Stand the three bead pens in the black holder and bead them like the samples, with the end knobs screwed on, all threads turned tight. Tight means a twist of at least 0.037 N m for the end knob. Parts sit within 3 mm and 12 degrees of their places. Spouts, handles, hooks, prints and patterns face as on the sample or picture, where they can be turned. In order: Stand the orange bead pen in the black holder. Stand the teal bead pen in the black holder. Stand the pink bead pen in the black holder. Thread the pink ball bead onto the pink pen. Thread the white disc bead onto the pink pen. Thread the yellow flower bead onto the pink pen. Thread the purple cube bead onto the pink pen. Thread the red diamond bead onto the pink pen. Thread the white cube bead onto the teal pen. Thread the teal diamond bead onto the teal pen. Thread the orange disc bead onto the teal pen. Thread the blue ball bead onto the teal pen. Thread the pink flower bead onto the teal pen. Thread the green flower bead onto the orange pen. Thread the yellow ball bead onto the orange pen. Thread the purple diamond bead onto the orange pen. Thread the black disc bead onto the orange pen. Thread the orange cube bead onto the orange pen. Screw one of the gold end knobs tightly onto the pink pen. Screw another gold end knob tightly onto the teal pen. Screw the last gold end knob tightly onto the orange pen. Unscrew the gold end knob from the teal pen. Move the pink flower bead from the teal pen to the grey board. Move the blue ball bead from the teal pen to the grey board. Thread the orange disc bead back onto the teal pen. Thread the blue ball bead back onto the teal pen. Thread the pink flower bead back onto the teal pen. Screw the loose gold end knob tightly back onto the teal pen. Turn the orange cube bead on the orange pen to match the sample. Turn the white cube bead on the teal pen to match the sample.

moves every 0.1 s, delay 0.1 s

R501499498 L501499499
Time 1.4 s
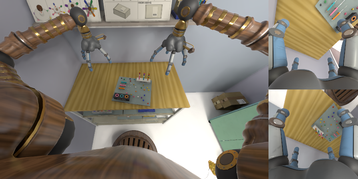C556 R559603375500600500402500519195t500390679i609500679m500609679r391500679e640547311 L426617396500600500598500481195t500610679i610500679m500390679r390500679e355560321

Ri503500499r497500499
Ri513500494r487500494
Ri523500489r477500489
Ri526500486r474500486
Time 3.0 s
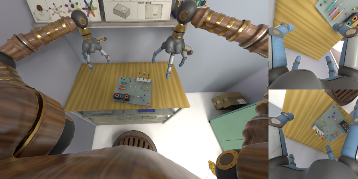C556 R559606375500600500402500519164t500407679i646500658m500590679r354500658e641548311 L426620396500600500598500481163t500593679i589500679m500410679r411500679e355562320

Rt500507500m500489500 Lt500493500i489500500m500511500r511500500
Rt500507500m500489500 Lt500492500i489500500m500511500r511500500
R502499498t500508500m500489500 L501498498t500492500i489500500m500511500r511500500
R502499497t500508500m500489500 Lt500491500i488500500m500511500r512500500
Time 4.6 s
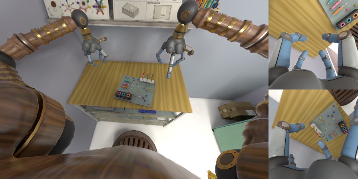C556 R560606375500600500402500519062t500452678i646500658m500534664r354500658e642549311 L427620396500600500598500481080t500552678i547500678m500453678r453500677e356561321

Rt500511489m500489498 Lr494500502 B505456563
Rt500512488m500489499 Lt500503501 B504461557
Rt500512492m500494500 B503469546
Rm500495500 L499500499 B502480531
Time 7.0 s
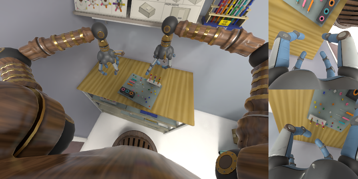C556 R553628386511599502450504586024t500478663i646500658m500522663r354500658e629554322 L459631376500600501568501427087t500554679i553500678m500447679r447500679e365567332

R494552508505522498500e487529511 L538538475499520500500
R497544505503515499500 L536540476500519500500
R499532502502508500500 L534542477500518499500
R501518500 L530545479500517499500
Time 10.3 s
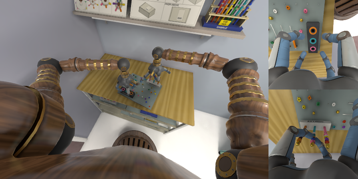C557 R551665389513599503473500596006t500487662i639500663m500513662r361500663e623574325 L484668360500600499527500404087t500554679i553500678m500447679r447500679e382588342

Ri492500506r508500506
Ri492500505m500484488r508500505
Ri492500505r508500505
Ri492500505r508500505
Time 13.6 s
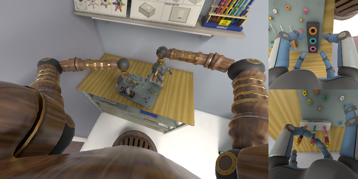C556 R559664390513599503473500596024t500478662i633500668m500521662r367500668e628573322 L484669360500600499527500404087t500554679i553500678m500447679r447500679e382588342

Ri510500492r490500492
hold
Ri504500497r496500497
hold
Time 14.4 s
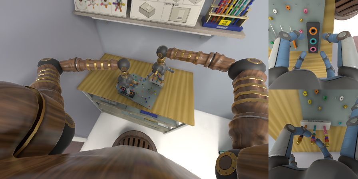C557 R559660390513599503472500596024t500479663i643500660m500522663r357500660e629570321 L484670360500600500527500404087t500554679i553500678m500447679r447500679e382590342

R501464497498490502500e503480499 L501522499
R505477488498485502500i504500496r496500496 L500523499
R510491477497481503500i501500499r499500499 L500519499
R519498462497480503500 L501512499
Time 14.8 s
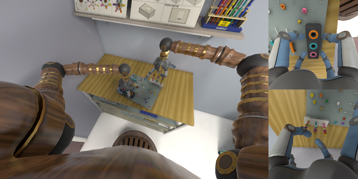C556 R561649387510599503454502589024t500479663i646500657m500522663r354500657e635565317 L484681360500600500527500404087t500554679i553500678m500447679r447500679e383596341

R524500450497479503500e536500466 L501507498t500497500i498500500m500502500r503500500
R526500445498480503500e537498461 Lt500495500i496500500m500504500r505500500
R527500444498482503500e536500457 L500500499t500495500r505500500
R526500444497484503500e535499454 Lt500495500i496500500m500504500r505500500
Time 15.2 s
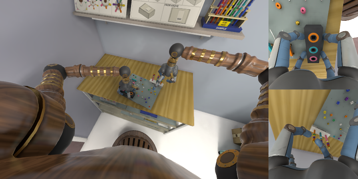C556 R570649365505600503428501570024t500479663i646500657m500522663r354500657e652564299 L484684360500600500527500404082t500550679i551500678m500449679r450500679e383597340

R525500447498485503500 Lt500495500i496500500m500504500r505500500
R521503455498487502500 Lt500495500i496500500m500504500r505500500
R516506464498491501500 Lt500501500i496500501m500504501r501500500
R510514476498494501500 Li500500501m500500501
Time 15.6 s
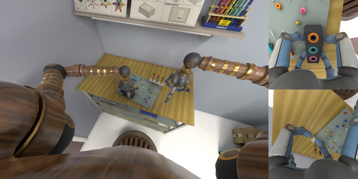C556 R581649345501600502415500552024t500479663i646500657m500522663r354500657e664564280 L484683361500600500527500404073t500546679i547500679m500453679r454500679e383597341

R505518486 Lt500487496i484500495m500516495r518499494
R502512494499499500500 Lt500474490i468500485m500533485r535499484
R500504498 Lt500466484i456500476m500544476r546499475
Li461505479m495539479r540496478
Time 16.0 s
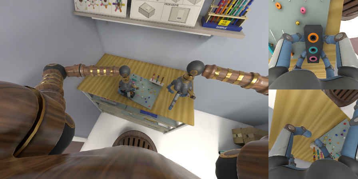C556 R583655339500600500413499549024t500479663i646500657m500522663r354500657e665567277 L484684361500600500527500404062t500542678i540494676m505460677r462505676e383597341

Li466512482m489534482r533490482
Li469517483m485531483r529484484
Lt500472486i469519483r529482484
Li469521483m484531483r529481484
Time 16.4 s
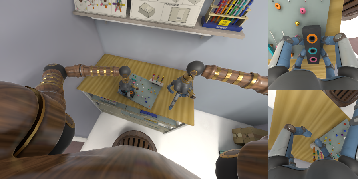C556 R583655339500600500413500549024t500479663i646500657m500522663r354500657e665567277 L484684361500600500527500404055t500539677i536490675m509464675r468510674e383597341

Li469523483r529480484
R499500499 Li469524482m483531482r529479483
Lt501472485i469526482m482531483r529477483
R499499499 Li469527482m481531483r530476483
Lt501472485i469529481r530475482
R499499499 L499495499t501472485i469530481m479531482r530474482
L499491499t501472485i469532481r530472481
L497488498e497493501
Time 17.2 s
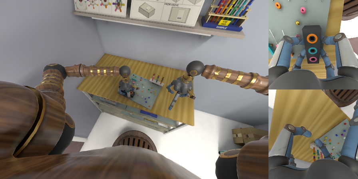C556 R583655339500600500413500549024t500479663i646500657m500522663r354500657e665567277 L484683360499600500527500404056t500539677i536490675m509464675r467509675e383597341

Re499497503 L494488496t501472485m477532481r531470480e493491499
L491490494
L490488494t501472485m476532481
L492491496
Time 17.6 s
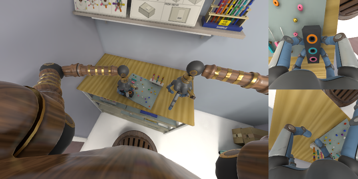C556 R583655339500600500413500549024t500479663i646500657m500522663r354500657e665566277 L481681359500600500527500404056t500539677i536489675m508464675r467509675e380594339

L496497498t500474487i468511482m492533481r532491481
L499502499
L501501499
L500498499
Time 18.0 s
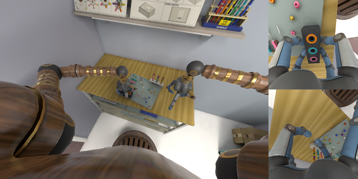C557 R583655339500600500413500549024t500479663i646500657m500522663r354500657e665566277 L480683358500600500527500404053t500537676i535487674m509465675r469512674e379595338

L500496498
Lr529487483
hold
hold
L499491499
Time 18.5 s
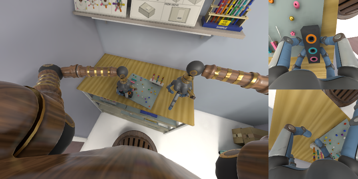C556 R583655339500600500413500549024t500479663i646500657m500522663r354500657e665566277 L480683358499600500527500404052t500537676i535487674m509465675r470512674e379596338

L499487499
L500486498501502499500
L501489497501505499500
L502492497500506500500i469516483r529486483
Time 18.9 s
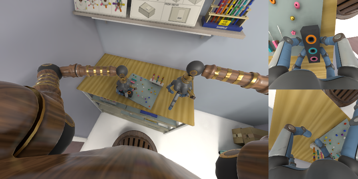C557 R583655339500600500413500549024t500479663i646500657m500522663r354500657e665566277 L480680358500600501525501403052t500537676i535486674m509465675r470512674e378594338

L502495497500506500500e504495505
L501498498e503498503
L500500498e503501501
L499500499e503501501
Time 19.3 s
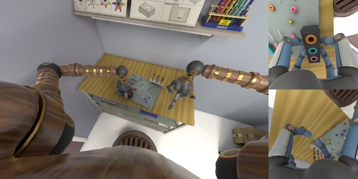C557 R583655339500600500413500549024t500479663i646500657m500522663r354500657e665566277 L480681357500600500519500402052t500537676i535486674m509465675r470512674e379594338

L499500499i469514483r529488483e503501501
Le503500502
hold
L500496498500500500500
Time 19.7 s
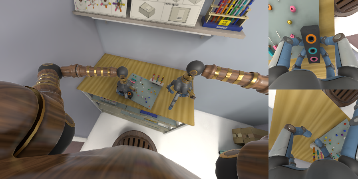C556 R583655339500600500413500549024t500479663i646500657m500522663r354500657e665566277 L480683358500600501519501402052t500537676i535486674m510465675r470513673e379595339

hold
L499500499t500482491i475506487m493524488r522495488
Lt500494498i491504497m497509497r508496497
Lt500501500i501500500m500499500r499499500
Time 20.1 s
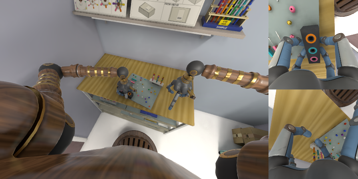C556 R583655339500600500413500549024t500479663i646500657m500522663r354500657e665566277 L480683358500600500518501402052t500537676i534484673m510466674r472514673e379595339

Lt500501500i503502501r497498501
Lt500502500i503502501m499498500r497498501
Lt500502500i503502500m499498500r497498501
Lt500506500i507504501m497493501r490496502
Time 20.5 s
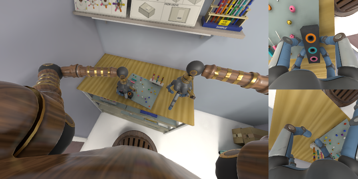C556 R583655339500600500413500549024t500479663i646500657m500522663r354500657e665566277 L480683358500600501519501402057t500540677i537484674m511463675r469514674e379595339

Lt500514502i515508503m495485503r479495504
Lt500512502i518509504m492485503r477489504
Li512511503m493490502r486490503
Li504508502m495496502
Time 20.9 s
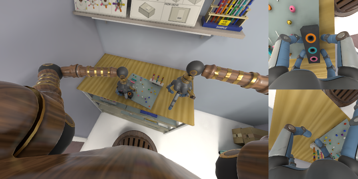C556 R583655339500600500413500549024t500479663i646500657m500522663r354500657e665566277 L480683358500600500519500402083t500552678i552493678m504450678r449506678e379595339

hold
L500498499500499500500r500498500
L499494501500494500500i499502500m499500500
L498491503500490500500i499502500e499498500
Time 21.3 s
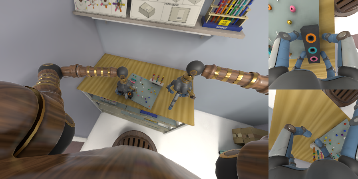C556 R583655339500600500413500549024t500479663i646500657m500522663r354500657e665566277 L480683358500600500521500402086t500553679i554499679m501447679r447501678e379595339

L498493502500493500500
hold
hold
hold
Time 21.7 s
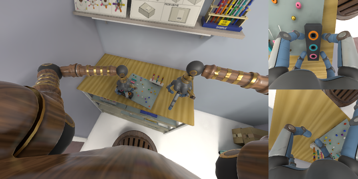C556 R583655339500600500413500549024t500479663i646500657m500522663r354500657e665566277 L480681359500600500529500404086t500553679i553500679m500447679r447500678e379595339

hold
hold
L499500500
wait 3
L500491499
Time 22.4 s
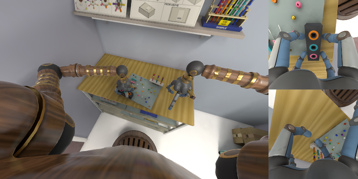C556 R583655339500600500413500549024t500479663i646500657m500522663r354500657e665566277 L480681359500600500529500404086t500553679i553500679m500447679r447500678e379595338

L500484499t500498500i497500500m500503500r502500501
L500481499t500492500i491500500m500509500r507500501
L503482501t500489500i488500500m500512500r511500500
L509489505t500489500i488500500m500512500r512500500
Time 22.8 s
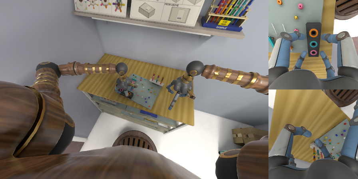C556 R583655339500600500413500549024t500479663i646500657m500522663r354500657e665566277 L480673360500600501529500404073t500546679i547500679m500454679r452500679e379591340

L515496510t500488500i487500500m500512500r513500500e515499512
L523499516t500488500i487500500m500512500r512500500e524499517
L530499521t500488500i487500500m500513500r513500500e530500520
L533499522500501499500t500488500i487500499m500513499r513500499e534500520
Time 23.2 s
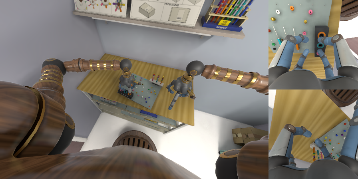C556 R583655339500600500413500549024t500479663i646500657m500522663r354500657e665566277 L490672367500600500529500404045t500532679i532500679m500468679r466500679e389591347

L533499522t500488500i488500499m500513499r513500499
L528499519t500495500i494500500m500506500r506500500
L521500514t500495500i495500500m500505500r505500500
L512502509t500497499i496500499m500503499r503500499
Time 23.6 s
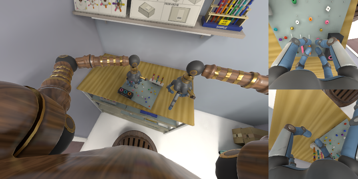C556 R583655339500600500413500549024t500479663i646500657m500522663r354500657e665566277 L503672375500600499528499404024t500522679i522500679m500478679r477500679e401591353

L506504504t500490495i486500492m500514492r514500492
L502503501t500499499i497500499m500502499r502500499
L500500500t500494497i490500495m500510495r510500495
Lt500490495i486500492m500514492r514500492
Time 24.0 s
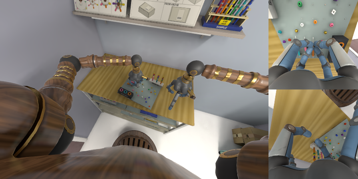C556 R583655339500600500413500549024t500479663i646500657m500522663r354500657e665566277 L505674377501600500528500404012t500517676i514500676m500485676r484500676e403592354

Lt500487492i481500488m500519488r519500488
Lt500505503i506499504m500494504r493500504
Lt500508504i510499505m500490505r491500506
Li510500505r491500506
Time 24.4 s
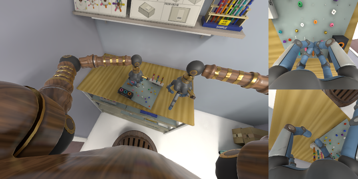C556 R583655339500600500413500549024t500479663i646500657m500522663r354500657e665566277 L505674377501600500528500404011t500516677i514500676m500486676r485500676e403592353

Li506500503
Lt500501501m500498501
hold
hold
L499510499
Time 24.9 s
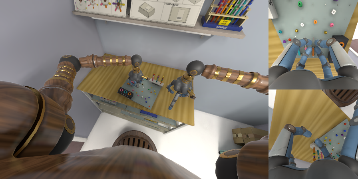C556 R583655339500600500413500549024t500479663i646500657m500522663r354500657e665566277 L505674377501600500528500404020t500520679i520500679m500480678r480500679e403592353

L499519500
L500521500e506509499
L500518499
L499512499
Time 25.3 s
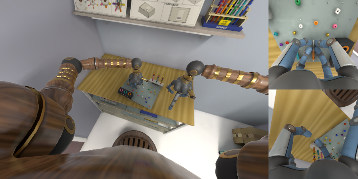C556 R583655339500600500413500549024t500479663i646500657m500522663r354500657e665566277 L505683377500600500528500404020t500520679i520500679m500480678r480500679e404596352

L499507499
hold
hold
Lt500497500i496500500m500502500r503500500
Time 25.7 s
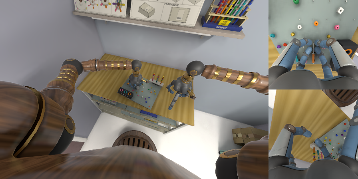C556 R583655339500600500413500549024t500479663i646500657m500522663r354500657e665566277 L505685377501600500528500404020t500520679i520500679m500480678r480500679e404597352

Lt500495500i494500500m500504500r505500500
Lt500495500
Lt500495500i494500499m500505500r505500500
Lt500496500m500505500r504500500
Lt500499500i498500499m500501500r501500500
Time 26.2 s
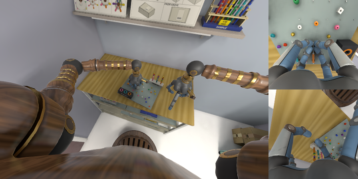C556 R583655339500600500413500549024t500479663i646500657m500522663r354500657e665566277 L505685377501600500528500404010t500514679i514500679m500484679r485500679e404597352

Lt500497497i494500496m500504497r505500496
L499500499t500495496i491501495m500505496r507499495
Li492501496
Lt500495498m500505498r506499498
